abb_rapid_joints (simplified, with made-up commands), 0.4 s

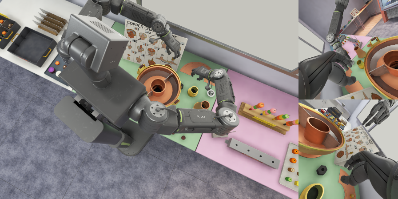R joints 64 54 -92 80 125 -47 -82, 498 -224 192, 1 9 -100, 11 99 9, 25, tips 13 21 105, 20 58 106, 5 58 105, -8 34 56, -18 33 50. L joints 83 28 -101 97 104 -37 -31, 465 -45 307, -2 -12 -99, -3 99 -12, 27, tips 13 -20 105, 20 -59 105, 5 -59 105, -8 -34 55, -19 -34 49. Torso joints 903. Base. Camera -17 -271 1228, 20 17 -96, 63 -77 0
T_ROB_R: MoveAbsJ [63.9,53.5,-92.2,80.3,124.9,-47.5,-81.5], v10, fine, tool0;
T_ROB_R: g_MoveTo 24.6;
T_ROB_R: Set_thumb [12.7,20.6,104.8];
T_ROB_R: Set_index [20.1,57.7,105.8];
T_ROB_R: Set_middle [5.0,57.8,105.3];
T_ROB_R: Set_ring [-8.3,33.7,55.7];
T_ROB_R: Set_little [-17.5,32.8,50.4];
T_ROB_L: MoveAbsJ [82.7,28.5,-100.6,97.0,104.3,-36.6,-30.9], v10, fine, tool0;
T_ROB_L: g_MoveTo 26.6;
T_ROB_L: Set_thumb [12.9,-19.7,104.8];
T_ROB_L: Set_index [20.2,-59.1,105.2];
T_ROB_L: Set_middle [4.8,-58.8,105.0];
T_ROB_L: Set_ring [-8.5,-33.7,54.8];
T_ROB_L: Set_little [-18.6,-33.6,48.9];
Set_torso [902.6];
Set_base [0.0,0.0,0.0];

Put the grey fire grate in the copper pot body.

T_ROB_R: MoveAbsJ [64.1,53.7,-92.2,80.6,124.8,-47.6,-81.3], v10, fine, tool0;
T_ROB_R: g_MoveTo 24.7;
T_ROB_R: Set_thumb [12.6,20.7,104.8];
T_ROB_R: Set_index [20.1,58.2,106.0];
T_ROB_R: Set_middle [5.0,58.0,105.4];
T_ROB_R: Set_ring [-8.3,34.0,55.0];
T_ROB_R: Set_little [-17.3,32.8,50.5];
T_ROB_L: MoveAbsJ [84.9,45.3,-98.6,101.5,110.7,-42.0,-38.9], v300, fine, tool0;
T_ROB_L: g_MoveTo 26.5;
T_ROB_L: Set_thumb [13.0,-19.7,104.8];
T_ROB_L: Set_index [19.8,-59.1,104.9];
T_ROB_L: Set_middle [4.8,-58.9,105.1];
T_ROB_L: Set_ring [-8.5,-33.7,55.7];
T_ROB_L: Set_little [-18.0,-33.6,49.4];
Set_torso [900.5];
Set_base [0.2,0.0,0.0];
